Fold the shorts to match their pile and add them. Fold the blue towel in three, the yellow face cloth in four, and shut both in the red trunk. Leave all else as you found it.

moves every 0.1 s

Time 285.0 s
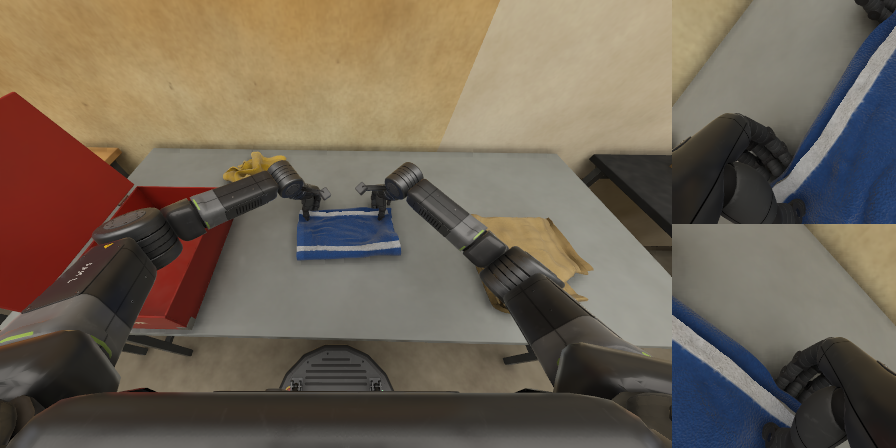C553 R535646374502599487487513598032t514521624i521568625m504568625r488566622l472571610e586600294 L479646373496599488465487407032t514480624i521432625m504435625r488434621l472429609e414584303 E500552

R501504496498500499500t501504500i500496500m500496500r499495500l501494500 Lt501495500i500504500m500505500r500505500l500505500
R501504496i500495500m500496500r500495500l500494500 L499504496t501495500i500504500m500505500r500505500l500505500
R501504495498500500500t500504500i500495500m500495500r500494500l500494500 L498504496499500501500t501494500i500505500m500505500r500505500l500505500
Ri500495500m500496500r500494500l500494500 L498504496t501494500i500505500m500506500r500505500l500506500
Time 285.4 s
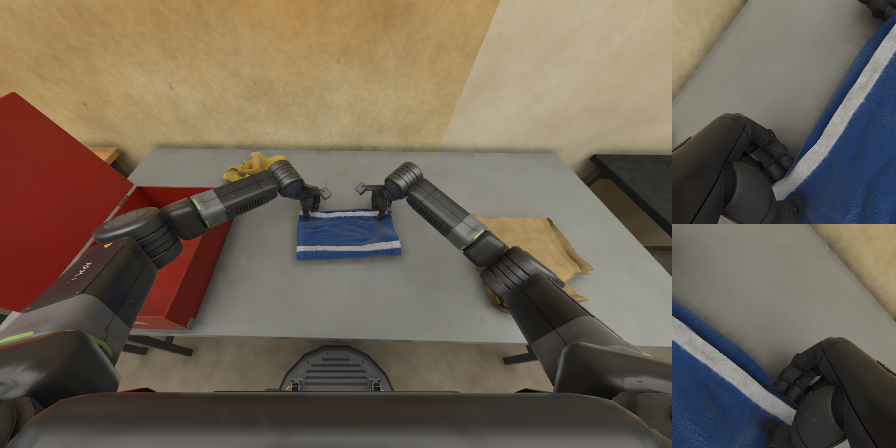C553 R535646373502599485487515598025t514523624i521564625m504564625r487559622l472563610e586600294 L479646372495599486465485408025t514477624i521435625m504439626r488440622l472435609e415584304 E500552

R501504496498500500500t501504501i500495500m500495500r500494500l500494500 L498504496498500500500t501494500i500505500m500506499r500505500l500506500
R501504495498500499500t501504501i500494500m500495500r500494500l500494500 L498504496t501498500i500506500m500507499r500505500l500506500
R501504495498500499500t501505501i500494500m500495500r500494500l500494500 L497504496499499501500i500506500m500507499r500505500l500506500
R502504495t501507500i499493500m500494500r500494499l500494500 L497504495499499501500i500507499m500506499r500505500l500506500
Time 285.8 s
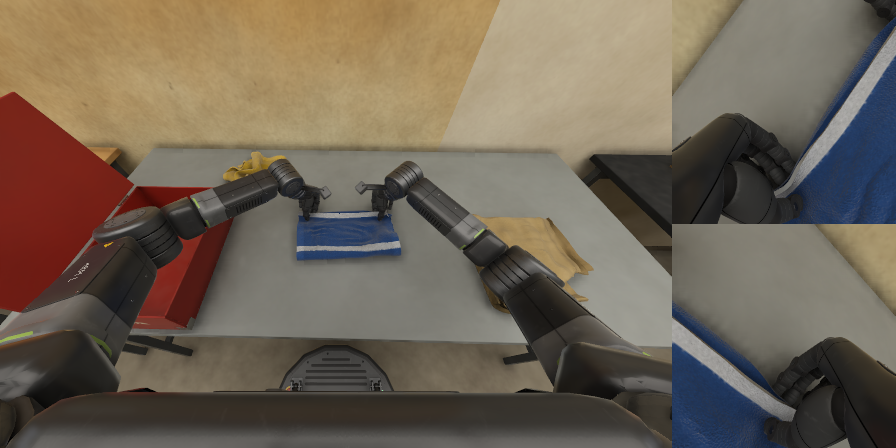C553 R535646372502599483487517598019t514525625i522560626m504560626r487552622l472555610e586600294 L478646371494599484465483408017t513475625i521440626m504445626r488447622l472443610e415584304 E500552

R502505495498500499500t501503499i499491499m500494499r500494499l500494499 L498504495498500501500i500508499m500507499r500505500l501506500
R502505495t501503499m500493499 L498504495i500507499m500506499r500505500l501506500
Ri500496498m500492499 L498504497i500507499m500506499
Rm501493499 Li500507499
